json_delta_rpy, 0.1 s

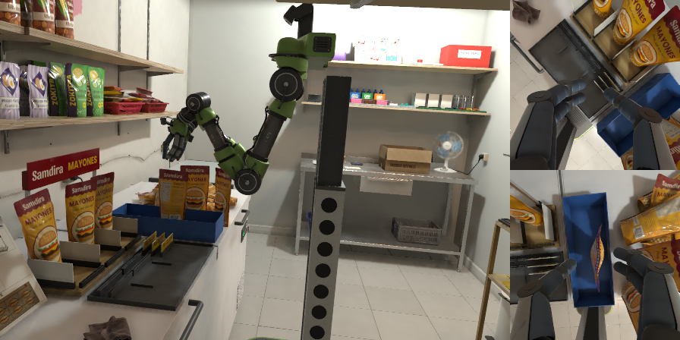R 600 -102 1193, 38 0 -93, 0 -100 0, 54, tips 0 -36 145, 12 35 147, -12 35 147. L 512 243 1251, 26 26 -93, 71 -71 0, 26, tips 0 22 145, 12 -21 146, -12 -21 147. Base. Camera 11 1708 1477, 11 -98 -17, -99 -12 6

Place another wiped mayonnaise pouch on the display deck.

{"right": {"position": {"x": -0.1, "y": -0.6, "z": -5.5}, "rotation": {"roll": 0.0, "pitch": 0.0, "yaw": -0.5}, "grip": 0.42, "thumb": {"thumb_x": 0.0, "thumb_y": 1.7, "thumb_z": -0.7}, "index": {"index_x": 0.0, "index_y": -2.4, "index_z": -0.2}, "middle": {"middle_x": 0.0, "middle_y": -1.6, "middle_z": 0.0}}, "left": {"grip": 0.20}}
